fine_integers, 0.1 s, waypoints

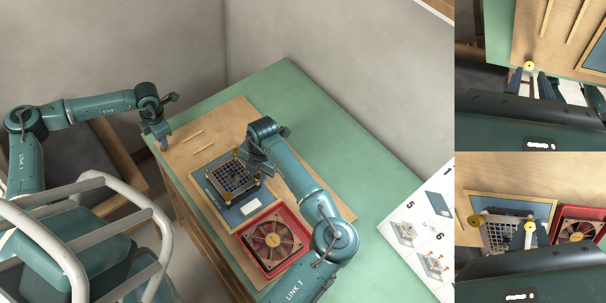R 522 -56 910, -1 0 -100, -10 -99 0, 21. L 499 275 875, 1 0 -100, -42 -91 0, 31. Base. Camera 39 -272 1854, 45 30 -84, 51 -86 -3
52164,-5569,91019,-31338,1615,157,2124,49925,27455,87501,30697,-6673,146,3124,0,0,0

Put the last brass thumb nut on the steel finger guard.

52154,-5574,91031,-31346,1480,157,3124,50354,27711,84501,30697,-6673,145,3124,14,-3,-1
